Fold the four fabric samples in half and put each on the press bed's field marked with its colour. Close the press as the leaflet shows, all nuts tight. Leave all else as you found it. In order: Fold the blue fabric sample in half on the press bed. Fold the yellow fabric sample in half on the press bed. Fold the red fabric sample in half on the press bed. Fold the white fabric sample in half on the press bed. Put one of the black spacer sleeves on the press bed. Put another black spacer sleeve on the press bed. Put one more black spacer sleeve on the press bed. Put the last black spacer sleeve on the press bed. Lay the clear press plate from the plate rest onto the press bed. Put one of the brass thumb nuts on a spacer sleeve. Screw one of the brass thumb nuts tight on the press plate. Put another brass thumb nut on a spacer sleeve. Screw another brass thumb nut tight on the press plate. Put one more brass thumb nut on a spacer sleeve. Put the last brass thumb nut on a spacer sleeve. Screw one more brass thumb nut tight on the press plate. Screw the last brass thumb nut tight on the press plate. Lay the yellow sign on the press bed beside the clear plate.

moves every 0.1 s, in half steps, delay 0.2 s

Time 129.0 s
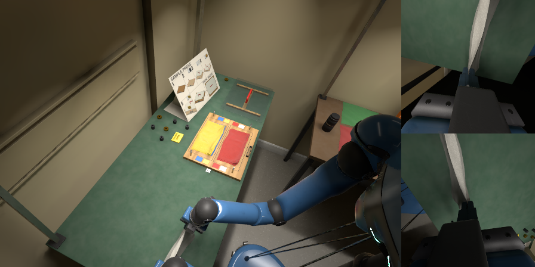C549 R503742338474596512414471543003e589720344 L481743293475596512586528457003e561725261

R499458542506496515500 L504456540506496515500
R500464550506496513500 L506462545506496513500
R501468554507498512500 L508468549507498512500
R504472555507498512500 L510472552508498514500
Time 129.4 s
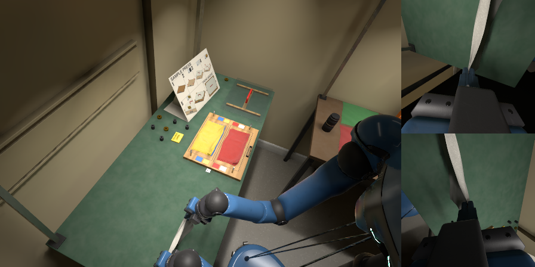C549 R503732348461591517418458538003e592721346 L482732302462591517583541462003e562725262

R507476556506498513500 L510476554506496513500
R511482556505498511500 L514484553505498511500
R514490557505498507500 L517488556503500507500
R516492556 L520492557502500504500
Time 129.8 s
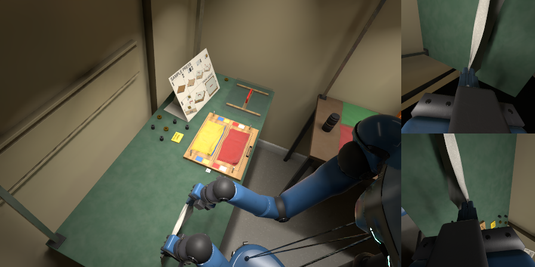C549 R505727360454586520421449535003e596723350 L485728314454587520579550465003e563725265

R517494556501500502500 L518494557
R520494557 L519494555
R520494557 L521494554
R520496557 L521496554503500501500
